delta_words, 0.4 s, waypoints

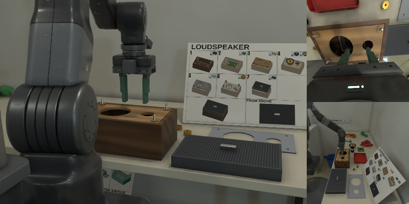R -55 237 928, 0 100 0, 94 0 -33, 51. Base. Camera 381, 0 26 97, 100 1 0

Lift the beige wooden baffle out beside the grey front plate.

R down 37 tipaway 0 B501500500
